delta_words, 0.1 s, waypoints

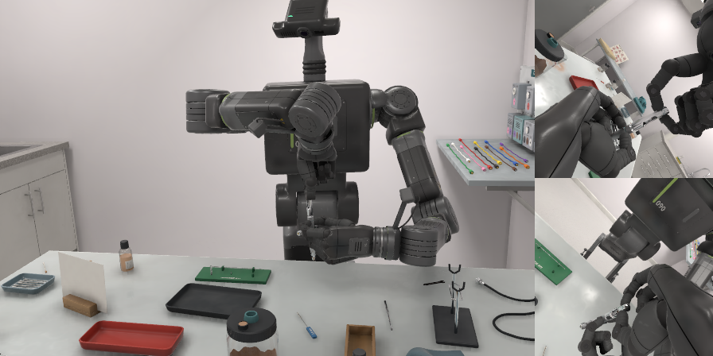R 75 280 938, 5 100 4, 4 -4 100, 1, tips 18 35 106, 20 56 108, 6 45 63, -10 43 56, -22 41 51. L 65 330 940, -71 -11 70, 71 -2 71, 0, tips 18 -35 106, 19 -55 108, 7 -45 63, -10 -43 56, -22 -42 51. Base. Camera 502, -1 24 97, 100 4 0

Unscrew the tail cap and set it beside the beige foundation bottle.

R right 0 tipaway 0 close 1t502508496i501491494m500500500r500500500l501499500 L right 0 tipaway 0t501481491i505521482m500501500r500501501l501500500 B500500500
